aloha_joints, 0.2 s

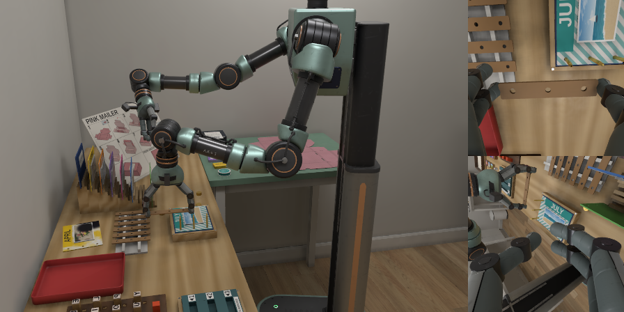R joints 55 -11 38 43 -104 70, 585 41 251, -32 69 -65, 45 -49 -75, 10, tips 0 -14 146, 12 13 146, -12 13 146. L joints 11 16 96 22 -104 13, 482 304 105, 5 -10 -99, -98 -17 -3, 110, tips 0 64 145, 12 -67 147, -12 -58 147. Torso joints 824. Base. Camera 214 1430 668, 7 -94 -33, -100 -7 -1
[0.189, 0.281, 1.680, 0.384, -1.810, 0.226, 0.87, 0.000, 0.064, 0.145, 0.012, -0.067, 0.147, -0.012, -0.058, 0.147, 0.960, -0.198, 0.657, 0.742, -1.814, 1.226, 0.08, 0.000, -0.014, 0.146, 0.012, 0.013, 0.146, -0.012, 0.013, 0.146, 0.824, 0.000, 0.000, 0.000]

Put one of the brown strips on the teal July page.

[0.067, 0.256, 1.869, 0.383, -1.873, 0.285, 0.75, 0.000, 0.060, 0.146, 0.012, -0.067, 0.147, -0.012, -0.051, 0.148, 0.960, -0.198, 0.656, 0.742, -1.813, 1.226, 0.08, 0.000, -0.014, 0.146, 0.012, 0.013, 0.146, -0.012, 0.013, 0.146, 0.824, 0.000, 0.000, 0.000]
